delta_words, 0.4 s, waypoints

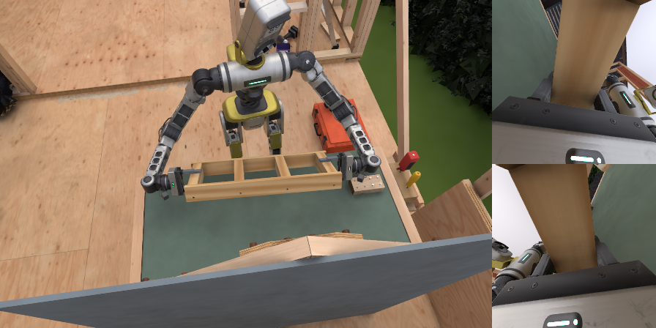R -240 1148 632, 100 -1 8, 5 82 -56, 64. L 274 1148 672, -100 1 -8, -5 -83 56, 64. Base. Camera 1317, -3 85 52, 100 4 0

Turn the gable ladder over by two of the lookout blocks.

R left 5 up 2 tipnear 17 tipright 1 close 16 L left 4 up 3 away 1 tipnear 17 tipright 1 close 16 B500500500
